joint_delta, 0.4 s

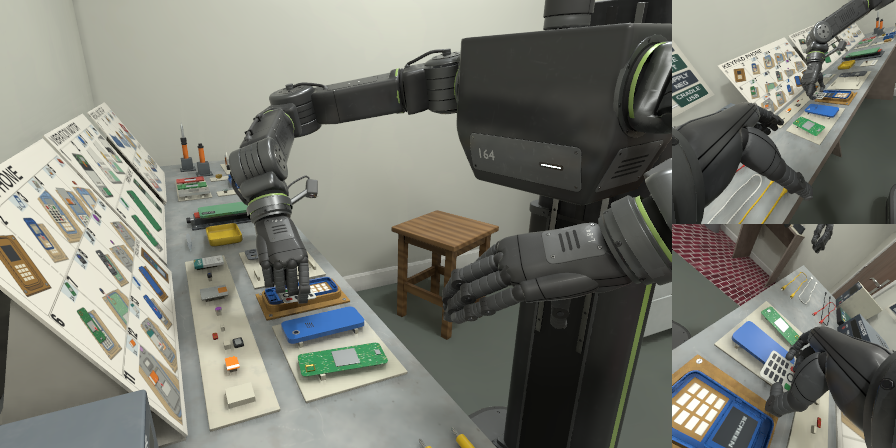R joints 79 47 -93 104 99 -48 -30, 472 -86 41, -3 1 -100, 17 99 0, 23, tips 14 14 91, 14 63 91, 5 37 58, -8 34 51, -18 34 46. L joints 116 88 -126 131 111 -33 -7, 388 200 136, -9 -41 -91, -76 62 -21, 81, tips 13 10 103, 18 -89 104, 3 -90 105, -11 -90 102, -24 -88 86. Torso joints 659. Base. Camera 704 434 353, -47 -81 -34, -86 51 -3

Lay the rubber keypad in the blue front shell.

R464622493610493515474496t500502499i500497499m500500501r500500500l500500500 L500499500499500500500500 B500500500
